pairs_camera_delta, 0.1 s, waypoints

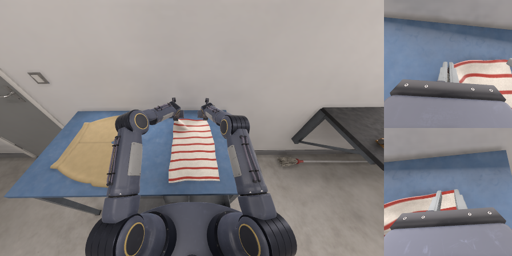R 95 -90 1012, -1 11 99, 100 -1 1, 31. L -112 -81 974, -1 14 99, 100 -1 1, 3. Base. Camera 960, 0 -66 -75

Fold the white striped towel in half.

R: position x=-2 y=+3 z=+14 rotation rx=-1.4 ry=+0.1 rz=+0.0 grip=+11 | L: position x=+0 y=+0 z=+0 rotation rx=+0.6 ry=+0.0 rz=-0.1 grip=-2 | base forward=+1 left=+0 turn_left=+0.0
